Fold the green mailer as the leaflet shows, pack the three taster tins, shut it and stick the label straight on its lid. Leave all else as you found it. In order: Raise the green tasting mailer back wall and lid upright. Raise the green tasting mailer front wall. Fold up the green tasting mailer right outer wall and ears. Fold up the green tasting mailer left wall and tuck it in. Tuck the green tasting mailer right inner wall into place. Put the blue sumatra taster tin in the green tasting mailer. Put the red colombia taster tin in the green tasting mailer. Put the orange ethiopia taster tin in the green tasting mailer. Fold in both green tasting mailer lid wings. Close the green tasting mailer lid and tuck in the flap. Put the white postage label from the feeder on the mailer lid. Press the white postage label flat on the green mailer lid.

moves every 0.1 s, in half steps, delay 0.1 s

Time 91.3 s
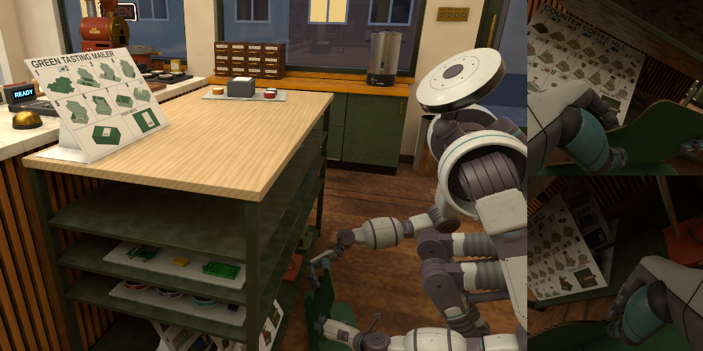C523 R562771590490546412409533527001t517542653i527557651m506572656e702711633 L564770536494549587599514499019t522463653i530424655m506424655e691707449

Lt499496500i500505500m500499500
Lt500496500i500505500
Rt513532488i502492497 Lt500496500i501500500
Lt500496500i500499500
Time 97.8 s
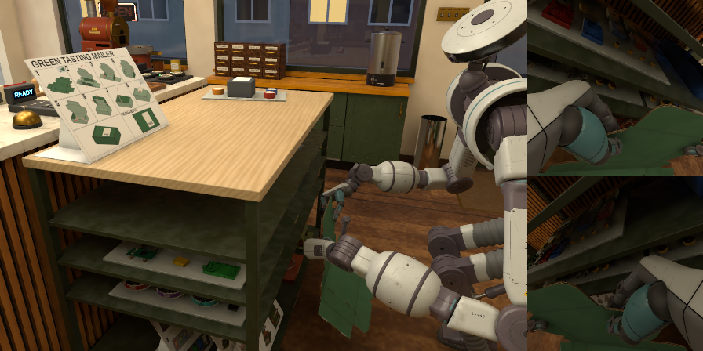C523 R569689593488549413407526527000t521546653i533562653m506566655e714667648 L554689542536549579593475473000t521448652i529431654m506428653e649666420

R500454500i495486494e500452500 L500454500e500452500
R500456500i494488495e500452500 L500456500e500452500
R500454500e500452500 L500452500e499450497
R500454500i497483492e500452500 L500454500e498452499
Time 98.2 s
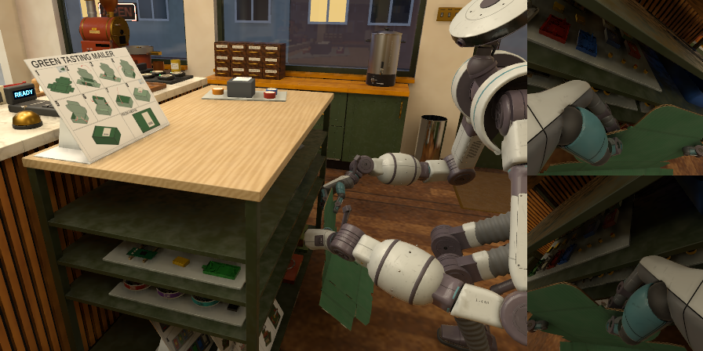C523 R569680593488548413407526527000t520546653i531562654m506566655e714657648 L554680541537549579593475473000t521448652i529431654m506428653e649657420

R498456499t504525490i497482491e499452502 L498456499e498452499
R500456500e499452502 L498456499e498452499
R499456502i499480490e501452503 L498456499e499452497
R500454500i497483492e501454503 L500452500e499454497
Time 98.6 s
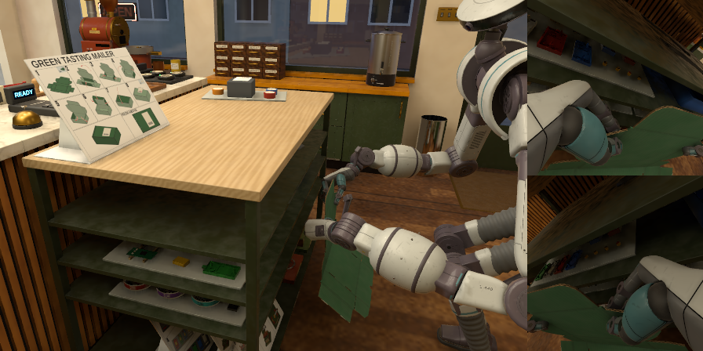C523 R569671593488548413407526527000t520545653i532561654m506566655e714648648 L553671541537549579593475473000t521448652i529431654m506428653e649647420

R500456500e501456503 L500456500e499456497
R500456500t505526490i498482490m500496498e501456503 L500456500e499456497
R499456502i499480489e501456503 L500458500e497456496
R499458502e501456503 L500458500e497456496
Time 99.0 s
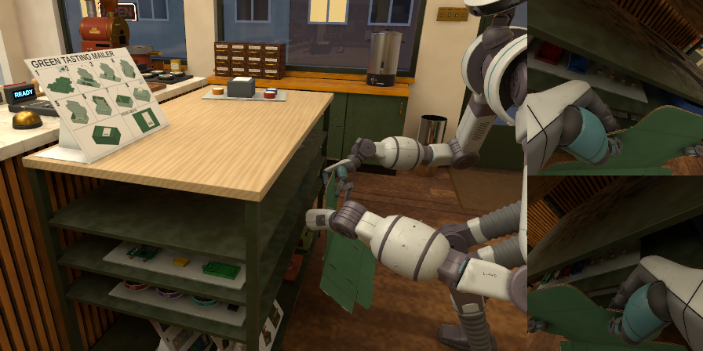C523 R569662593488548413407526527000t519546653i531561653m505566655e714639648 L554662542536549579593475473000t521448652i529431654m506428653e649638420

R500456500i497483491e501456503 L500456500t505477491e499456497
R500454500e501454503 L498454499e499456497
R500454500e501454503 L498454499e497454496
R500454500e500454504 L500454500e497454496
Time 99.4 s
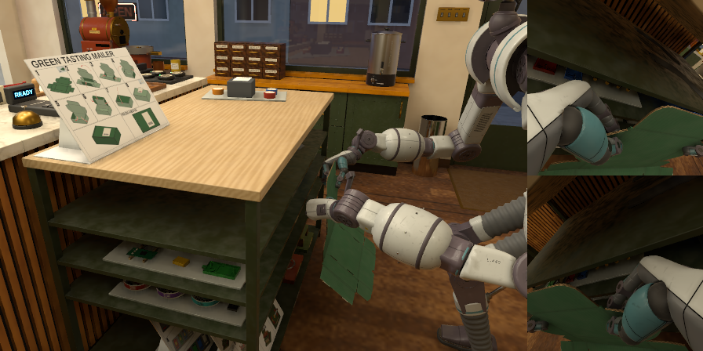C523 R569653593488548413407526527000t520545653i533561653m505566654e714630648 L553653542536549579593475473000t521448652i529431654m506428653e649629419

R500454500e500454504 L500454500e497456496
R500454500e500456504 L500452500e497456496
R500456500e501456503 L500454500e497456496
R500456500e501456503 L500456500e497456496
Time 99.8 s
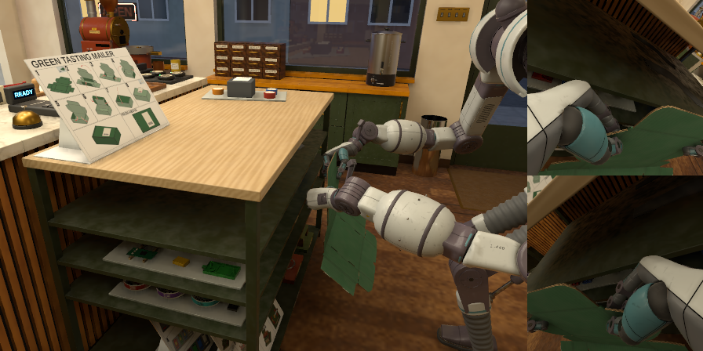C523 R569643593488549413407526527000t520545653i533561653m505566654e714621649 L553643542536549579593475473000t521448652i529431654m506428653e648620419

R500456500e501456503 L500458500e497456496
R500456500e501456503 L500458500e499456497
R500456500e501454503 L500456500e499454497
R500458500e501452503 L500458500e499452497
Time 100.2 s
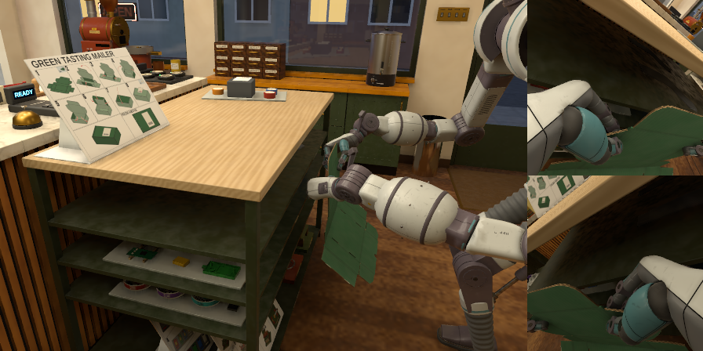C523 R569635593488549413407526527000t520545653i533561653m505566654e714612649 L553635542536549579593475473000t521448652i529431654m506428653e648611419

R500462500e502452501 L500462500e499452497
R502470501e503456499 L502470501e500456500
R503478499e503466499 L503478499e501466498
R503486499e502478501 L503486499e501478498
